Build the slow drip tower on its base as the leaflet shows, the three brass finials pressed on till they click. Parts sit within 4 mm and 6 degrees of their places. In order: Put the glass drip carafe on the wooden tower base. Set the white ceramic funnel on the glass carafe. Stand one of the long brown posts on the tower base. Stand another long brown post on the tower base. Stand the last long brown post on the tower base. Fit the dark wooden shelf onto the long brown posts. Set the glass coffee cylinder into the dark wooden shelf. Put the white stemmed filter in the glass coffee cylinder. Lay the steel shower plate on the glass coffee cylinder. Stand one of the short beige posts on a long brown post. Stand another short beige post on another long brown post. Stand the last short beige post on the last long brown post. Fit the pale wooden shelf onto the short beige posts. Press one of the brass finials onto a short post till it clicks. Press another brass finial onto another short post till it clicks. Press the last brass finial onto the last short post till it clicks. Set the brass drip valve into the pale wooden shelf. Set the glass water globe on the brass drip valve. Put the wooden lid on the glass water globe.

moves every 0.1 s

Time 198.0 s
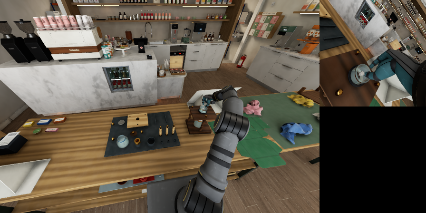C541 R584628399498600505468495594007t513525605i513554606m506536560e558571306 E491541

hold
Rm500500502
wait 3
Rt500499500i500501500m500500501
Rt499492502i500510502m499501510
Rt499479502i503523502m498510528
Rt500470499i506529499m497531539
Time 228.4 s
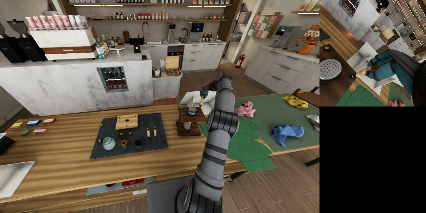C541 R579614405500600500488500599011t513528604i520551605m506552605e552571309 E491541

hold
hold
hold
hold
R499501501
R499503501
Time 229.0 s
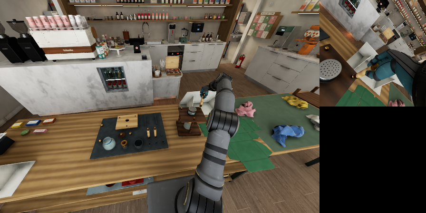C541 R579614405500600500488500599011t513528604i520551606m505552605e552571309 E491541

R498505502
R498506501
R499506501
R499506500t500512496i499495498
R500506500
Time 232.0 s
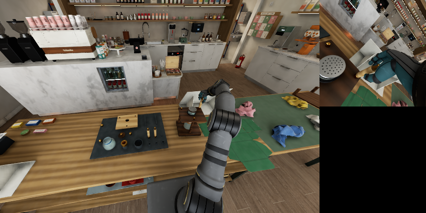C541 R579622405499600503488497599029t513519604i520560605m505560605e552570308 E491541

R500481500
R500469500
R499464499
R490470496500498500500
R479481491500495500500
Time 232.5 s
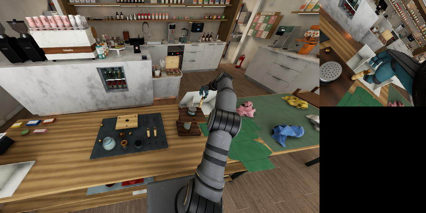C541 R577610404499600503487497599033t513516604i520562605m505562605e551569307 E491541

R464495485500492500500
R452507481500489500500
R444516478500487500500
R440521476499486500500
R439524475499485500500
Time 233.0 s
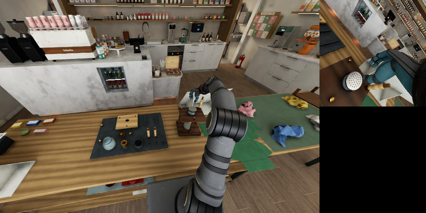C541 R556615397499600503471497596033t513516604i520562605m505562605e545559298 E491541

R439526475499484500500
R441528476499483500500
R441529476499483500500
R441529476499483499500
R441530476499483499500
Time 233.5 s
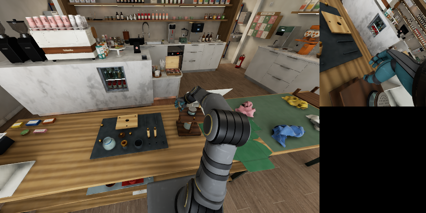C541 R531626387500600502449498586033t513516604i520562605m505562605e540555292 E491541

R442530476499483500500
R442531477499483500500
R443532477499484500500
R443533477499484500500
R445533478499485500500
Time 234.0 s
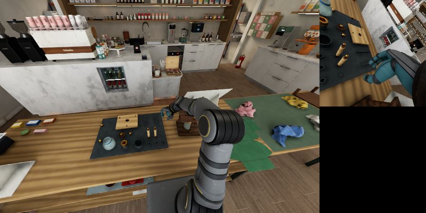C541 R507640378500600501430499572033t513516604i520562605m505562605e537555293 E491541

R449532480500487500500
R458529483500489500500
R467524487500492500500
R478519491500494500500
R487514494
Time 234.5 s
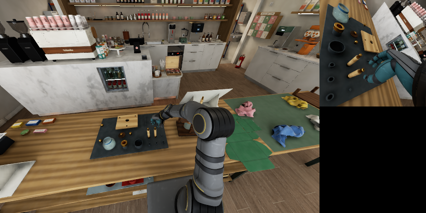C541 R492651372500600501421500562033t513516604i520562605m505562605e535558298 E491541

R493508497500498500500
hold
hold
hold
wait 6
R501507501
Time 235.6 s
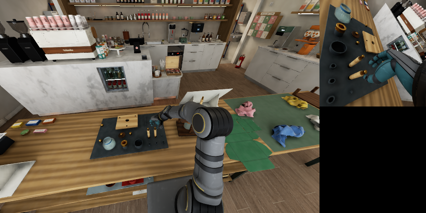C541 R490652372500600501420500561033t513516604i520562605m505562605e535558299 E491541

R502516501499500501500
R502526501
R501532501
R500530500
R500525500
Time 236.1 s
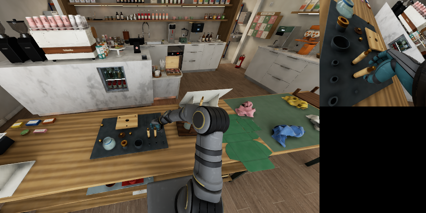C541 R490663372499600499420500561033t513516604i520562605m505562605e537563305 E491541

R500515500
R501508500
hold
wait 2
Rt500502500i500497500m500498500
Rt500508500i500491500m500492500
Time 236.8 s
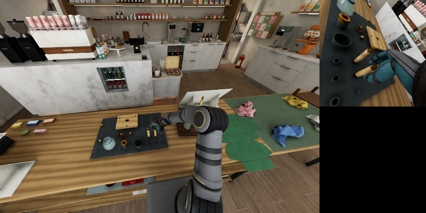C541 R491666372499600500420500561032t513517604i520561605m505561605e539565308 E491541

Rt500511500i500489500m500489500
Rt500510500i500494500m500495500
Rt500503500i500496500m500495500
Rt500498500m500499500
Rt500502499i499496499m500498499
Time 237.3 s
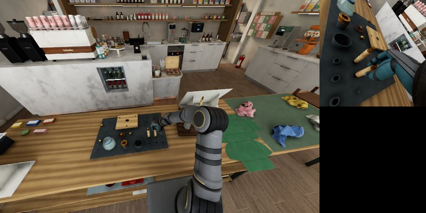C541 R490666372499600500420500561014t513525604i520552606m505552605e539565308 E491541

Rt501509497i499495498m500497498
Rt501513496i499494498m500495498
hold
Ri499494498m500495498
Rm500494498
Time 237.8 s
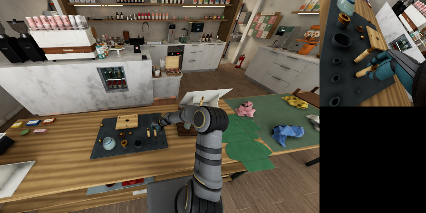C541 R490666372499600500420500561011t513527603i520550605m505551605e539565308 E491541

hold
hold
R500491500
R501481500
R506467501500499500500e489482480
R512457501500498500500
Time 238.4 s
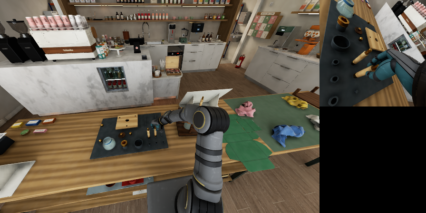C541 R491661372499600500420500560011t513527604i520550605m505551605e537563305 E491541

R523449503500497500500
R533447504500497500500
R542448505500496500500
R547451505500496499500
R550453505500496499500
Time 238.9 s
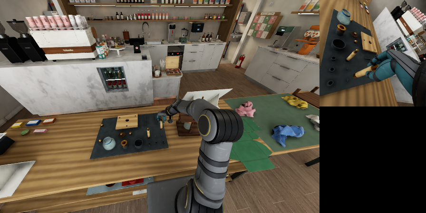C541 R504640373499600501417499556011t513527604i520550605m505551605e537555293 E491541

R552456506499496500500
R554458507499495500500
R556460507499495500500
R557461506500495500500
R558463506500495500500
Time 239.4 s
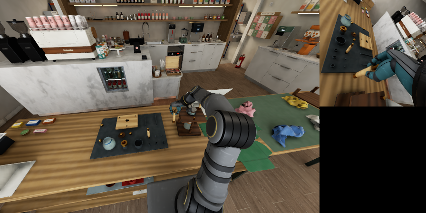C541 R526622375500600500414500551011t513527604i520550605m505551605e541554290 E491541

R559466506500496499500
R560469507500496499500
R561474507500496499500
R558481507500496500500
R550493506
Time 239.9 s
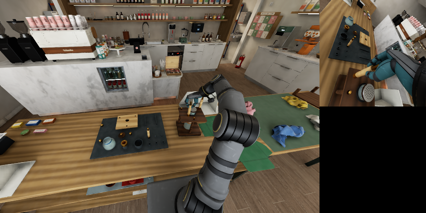C541 R551610377500600501411500545011t513527604i520550605m505551605e549558295 E491541

R538503504499498500500
R524510503
R512511501500499500500
R505508501t502511497
R502504500
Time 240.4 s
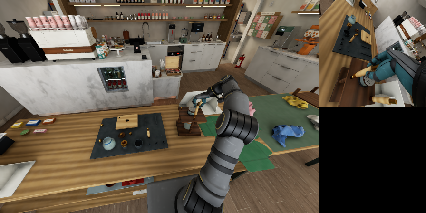C541 R561613378500600500410500544011t513527604i520550605m505551605e554563298 E491541

hold
hold
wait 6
R500501501
R500503501
R499505501
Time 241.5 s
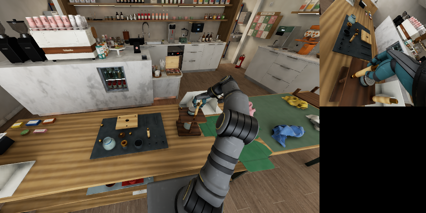C541 R561614378500600500410500544011t513527604i520550605m505551605e554563299 E491541

R499506501
R499506501
R500506501
R500506501
R500506500
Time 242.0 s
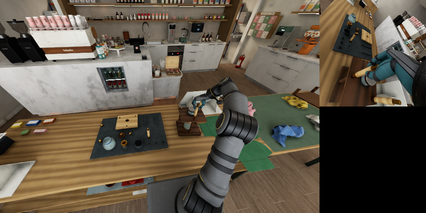C541 R561616379500600500410500544011t513527604i520550605m505551605e554563299 E491541

R500506500
R500506500
R501506500
R501506500
R501506499501500500500
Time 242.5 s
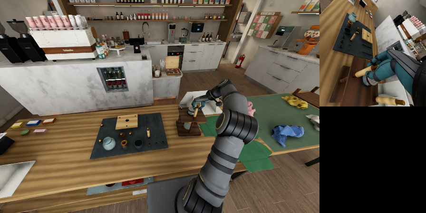C541 R561619378500600500410500544011t513527604i520550605m505551605e554563299 E491541

R500506499
R500506499
R500506500501500501500
R501505500
hold
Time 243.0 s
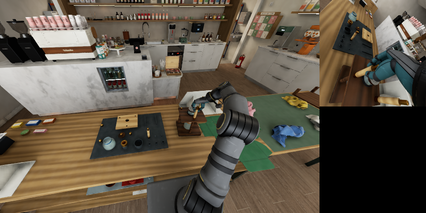C541 R561621378499600502410499544011t513527604i520550605m505551605e555563299 E491541

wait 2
Rt501506498i499497499m500497498
Rt500499500i500499500m500499500
Ri500501500m500501500
Rt500499500i500502500m500502500
Rt500499500i500503500m500503500
Rt500498500i500503500m500503500
Rt500493500i500508500m500507500
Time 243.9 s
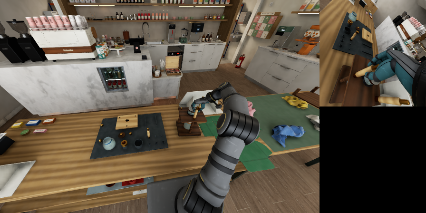C541 R561622378499600502410498544017t513524604i521553605m505554605e555563299 E491541

Rt500495500
R500500500
Rt500499500
hold
hold
R500490500t500497500i499502500m500502500
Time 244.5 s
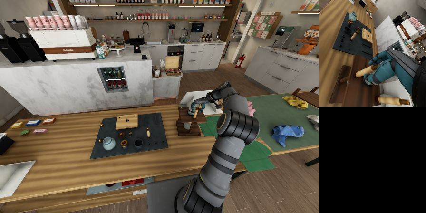C541 R561622378499600502410498544028t513519604i520560605m505560605e555563298 E491541

R499480500
R499467500
R497460500500499500500
R487464499
R473475497500498500500
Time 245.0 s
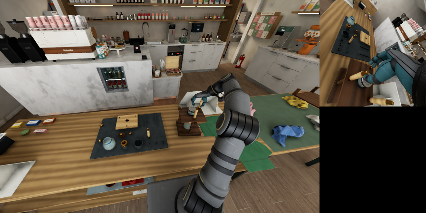C541 R559609378499600502410498543033t513517604i520562605m505562605e553562298 E491541

R457492495499497500500
R445507493499497500500
R438518493499496500500
R435525492500496500500
R435529492500496500500
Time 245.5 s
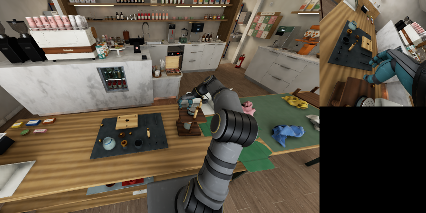C541 R536613376499600501408499538033t513517604i520562605m505562605e546556293 E491541

R436532492500496500500
R437534492499495500500
R438535492499495500500
R439537492500495500500
R439538492500495500500
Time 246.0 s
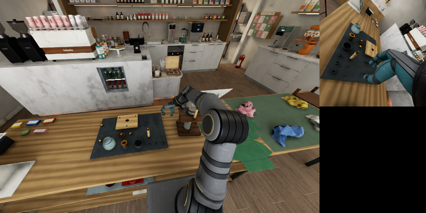C541 R510628373500600500405500532033t513517604i520562605m505562605e540555293 E491541

R440538492500495500500
R441539493500496500500
R443539493500496500500
R447539493500496500500
R455534494
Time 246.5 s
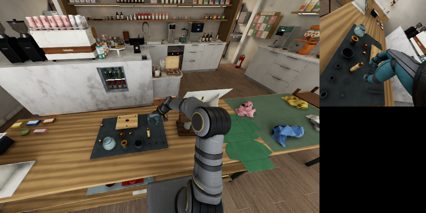C541 R486644371500600500403500526033t513517604i520562605m505562605e535560301 E491541

R465529496500498500500
R477522497
R486516498
R494509499
hold
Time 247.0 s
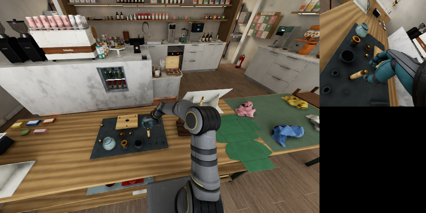C541 R478652370500600499403500525033t513517604i520562605m505562605e532564306 E491541

hold
hold
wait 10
R502507501
R502515502
R502525502
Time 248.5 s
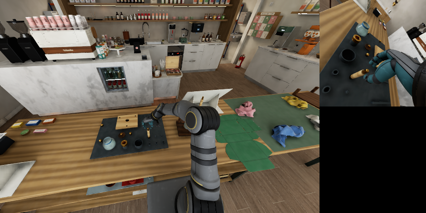C541 R478655370500600500403500525033t513517604i520562605m505562605e532565307 E491541

R501531501
R500530500
R500525500501499500500
R500515500
hold
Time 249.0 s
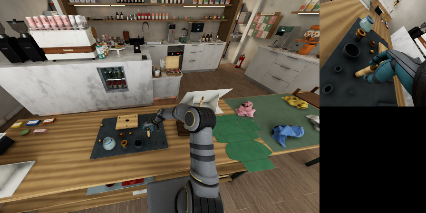C541 R478666370500600500403500524033t513517604i520562605m505562605e533570312 E491541

R501502500
hold
hold
Rt500502500i500497500m500498500
Rt500508500i500492500m500492500
Rt500511500i500489500m500489500
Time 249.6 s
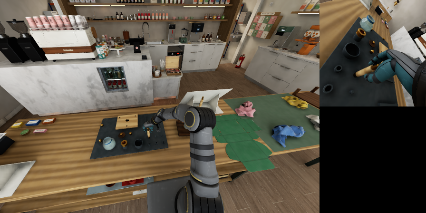C541 R478666370500600500403500524023t513521604i520557605m505557605e533570313 E491541

Rt500501500i500499500m500501500
Rt500505499i500497499m500498499
Rt500502500i500496500m500496500
Rm500496500
Rt500502501m500496501
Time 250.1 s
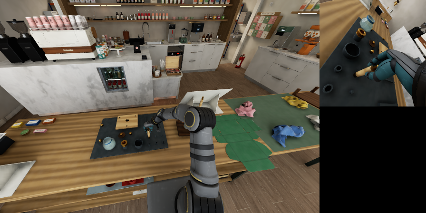C541 R478666370500600500403500524014t513525604i520551606m505552605e533570313 E491541

Rt500503499i500499499m500500499
Rt501508497i500497498m500498498
Rt501512496i499495498m500496498
hold
Ri499494498m500495498
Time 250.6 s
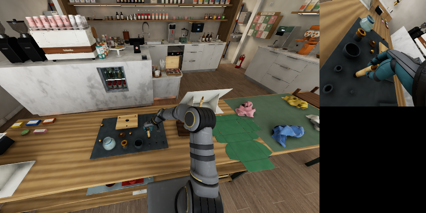C541 R478666370500600500403500524011t513528603i520551605m506552605e533570313 E491541

Rt501510497i499493498m499494498
hold
Rt501511497
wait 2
R501491500
R502481501500501500500
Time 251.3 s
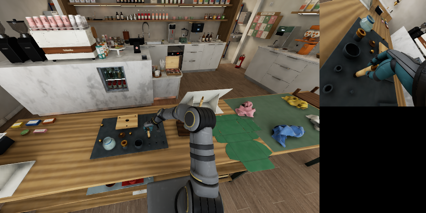C541 R478665370500600500403500524011t513527604i520551605m505551605e533570313 E491541

R507470504500504500500
R514462508500508500500
R525457514500513500500
R535454519500517500500
R542455523500519500500
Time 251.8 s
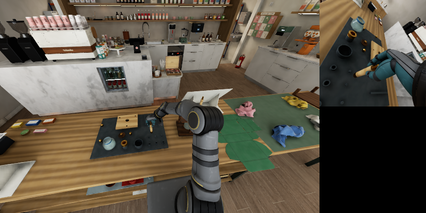C541 R485650374500600501407500536011t513527604i520551605m505551605e534562305 E491541

R546457525499521501500
R547459526499522501500
R548460526500523500500
R548462526500523500500
R548463526500523500500
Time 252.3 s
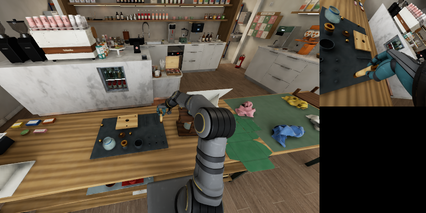C541 R504633384500600500423500563011t513527604i520551605m505551605e536558298 E491541

R549464527500523500500
R550465528500523500500
R551466529500523499500
R552468529500522499500
R551471528500521499500
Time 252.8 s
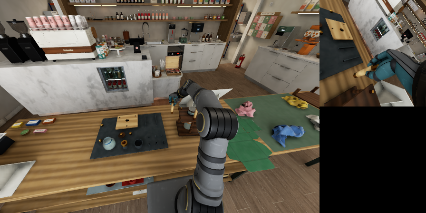C541 R525619395500600500447500585011t513527604i520551605m505551605e537558298 E491541

R549475527500519500500
R542482523500515500500
R535490519501512500500
R524498513501508500500
R515503508501505500500
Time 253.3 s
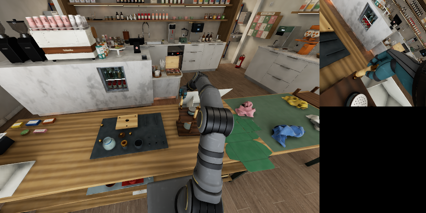C541 R542612404500600500467500594011t513527604i520551605m505551605e540562303 E491541

R507504504
hold
hold
hold
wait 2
Rm501496499
